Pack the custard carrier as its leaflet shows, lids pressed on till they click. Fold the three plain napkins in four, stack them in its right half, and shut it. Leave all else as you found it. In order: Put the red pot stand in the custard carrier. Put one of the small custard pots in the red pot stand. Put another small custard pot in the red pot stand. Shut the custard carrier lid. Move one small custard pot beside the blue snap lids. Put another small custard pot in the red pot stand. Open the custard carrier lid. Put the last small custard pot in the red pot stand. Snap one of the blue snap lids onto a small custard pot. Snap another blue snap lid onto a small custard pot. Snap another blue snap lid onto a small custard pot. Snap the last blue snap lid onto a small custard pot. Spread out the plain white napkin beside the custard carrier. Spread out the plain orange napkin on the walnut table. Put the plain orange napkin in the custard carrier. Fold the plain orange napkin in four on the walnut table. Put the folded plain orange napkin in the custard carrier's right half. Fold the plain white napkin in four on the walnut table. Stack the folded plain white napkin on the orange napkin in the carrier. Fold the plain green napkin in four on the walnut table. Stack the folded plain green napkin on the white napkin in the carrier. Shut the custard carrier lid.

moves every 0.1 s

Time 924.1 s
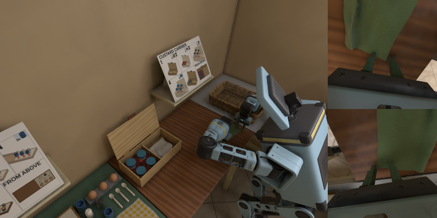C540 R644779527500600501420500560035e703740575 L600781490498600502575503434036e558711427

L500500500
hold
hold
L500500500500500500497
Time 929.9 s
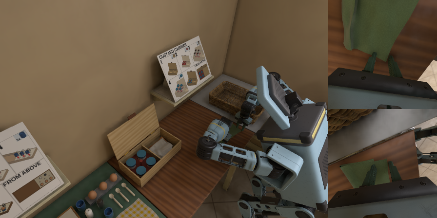C540 R644778527499600501564501423035e700702577 L600783490498600502575503434033e558712427

R501506500501504501500
R501504501500503501500
R501503501
hold
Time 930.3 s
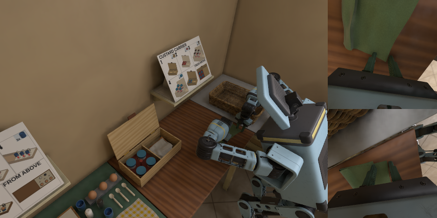C540 R645781527497600502560503420035e700704577 L600783490498600502575503434033e558712427

hold
hold
R499501500
R499503500 L500503500500500500500
R500504500 L500503500500500499500
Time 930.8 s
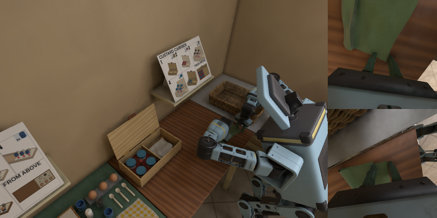C540 R645782527497600502560503420035e700704577 L600783490499600502575502434033e558712427

R500503500
R500503500 L500503500500500500500
hold
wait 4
R500503500500500500495 L500503500500500500495
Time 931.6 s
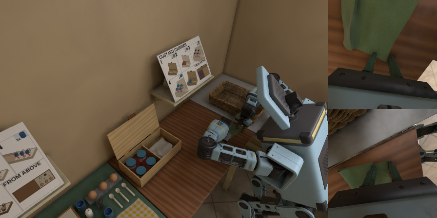C540 R645782527497600502560504420035e700704577 L600783490499600502575502434033e558712427

R500502500
hold
R500503501
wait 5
R500502501
hold
R500503500
hold
hold
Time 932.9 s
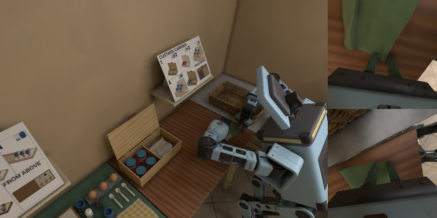C540 R645782527497600502560504420030e700704577 L600783490499600502575502434029e558712427

R500503500500500499495 L499504500500500500495
hold
L499503500
hold
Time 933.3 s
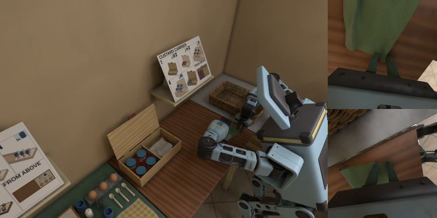C540 R645782527497600503560504420025e699704577 L600783490499600502575503434024e558712427

R500503500499500500495 L500503500500500500496
hold
R501502500
hold
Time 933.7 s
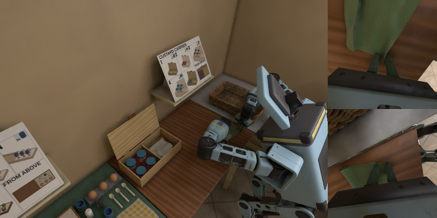C540 R645782527497600502560504420020e700704577 L600783490498600503575503434020e558712427

R500503500500500499495 L500503500499500499496
hold
hold
hold
R501503500499500500496 L500504500500500500495
